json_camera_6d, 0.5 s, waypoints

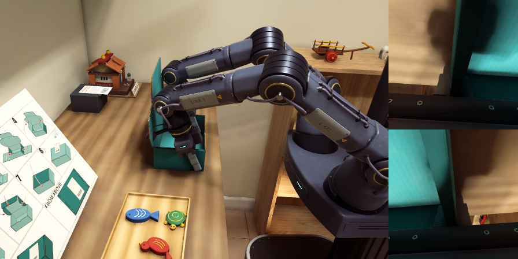R 10 -4 1118, 34 82 46, 2 -49 87, 9. L 9 106 922, 34 82 46, 3 -49 87, 9. Base. Camera 1393, 5 -87 -49
{"right": {"position": [0.010, -0.004, 1.118], "rotation": [-0.939, 0.289, 0.186, 0.021, -0.493, 0.870], "gripper": 0.009}, "left": {"position": [0.009, 0.106, 0.922], "rotation": [-0.938, 0.287, 0.193, 0.028, -0.494, 0.869], "gripper": 0.009}, "base": [0.000, 0.000, 0.000]}

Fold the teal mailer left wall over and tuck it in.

{"right": {"position": [0.014, -0.056, 1.093], "rotation": [-0.996, 0.059, 0.063, 0.026, -0.485, 0.874], "gripper": 0.026}, "left": {"position": [0.009, 0.109, 0.926], "rotation": [-0.922, 0.317, 0.222, 0.032, -0.509, 0.860], "gripper": 0.000}, "base": [0.000, 0.000, 0.000]}
